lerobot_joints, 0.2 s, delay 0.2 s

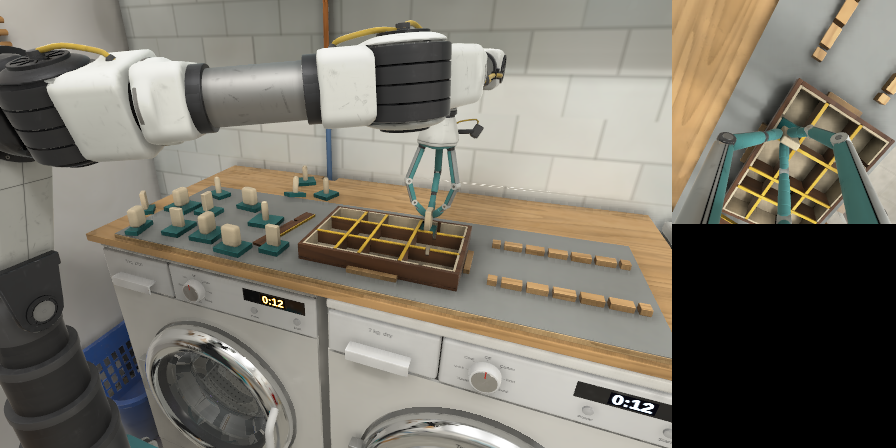R joints 107 72 -107 68 -84 89 -6, 537 -552 80, -2 1 -100, -100 -3 2, 9, tips 0 -9 199, 10 6 199, -11 7 199. Torso joints 338. Base. Camera -274 -678 427, 83 36 -43, 39 -92 -2
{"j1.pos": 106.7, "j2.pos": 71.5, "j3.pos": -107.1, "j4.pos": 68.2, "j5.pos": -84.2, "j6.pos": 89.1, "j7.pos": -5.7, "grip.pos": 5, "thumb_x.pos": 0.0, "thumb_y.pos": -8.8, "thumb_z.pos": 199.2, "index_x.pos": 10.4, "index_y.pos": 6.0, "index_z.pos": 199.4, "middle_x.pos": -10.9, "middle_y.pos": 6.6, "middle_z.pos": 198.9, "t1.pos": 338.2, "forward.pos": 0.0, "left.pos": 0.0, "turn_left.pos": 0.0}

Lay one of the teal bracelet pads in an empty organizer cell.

{"j1.pos": 105.5, "j2.pos": 71.5, "j3.pos": -107.2, "j4.pos": 68.3, "j5.pos": -84.1, "j6.pos": 87.7, "j7.pos": -5.5, "grip.pos": 0, "thumb_x.pos": 0.0, "thumb_y.pos": -1.7, "thumb_z.pos": 197.0, "index_x.pos": -1.8, "index_y.pos": -0.2, "index_z.pos": 195.2, "middle_x.pos": 0.1, "middle_y.pos": 1.4, "middle_z.pos": 194.9, "t1.pos": 338.2, "forward.pos": 0.0, "left.pos": 0.0, "turn_left.pos": 0.0}
